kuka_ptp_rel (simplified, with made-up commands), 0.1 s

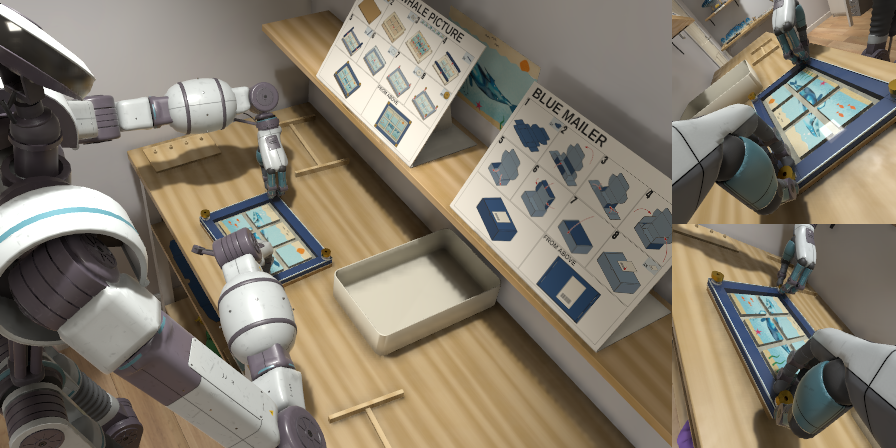R joints 45 30 -73 121 17 -72 42, 450 95 52, -1 0 -100, 78 62 -1, 13, tips 19 43 152, 34 75 153, 9 77 154. L joints 45 47 -34 73 92 -85 -88, 648 395 53, 1 -1 -100, 7 100 -1, 13, tips 25 -41 153, 33 -77 155, 8 -71 153. Torso joints 548. Base. Camera -25 -972 1342, 40 61 -68, 86 -51 5

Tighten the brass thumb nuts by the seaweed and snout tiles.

R: PTP_REL {A1 -2.41, A2 -2.79, A3 1.15, A4 -0.29, A5 -5.85, A6 -6.79, A7 6.65}
R: GRIP(0.5)
L: PTP_REL {A1 2.70, A2 -1.42, A3 -2.52, A4 -2.52, A5 -1.18, A6 -5.13, A7 -7.80}
L: GRIP(0.0)
L: SET_thumb({thumb_x -1.0, thumb_y 1.4, thumb_z 1.2})
L: SET_index({index_x 0.7, index_y -2.0, index_z 1.3})
L: SET_middle({middle_x 0.2, middle_y -2.6, middle_z 1.3})
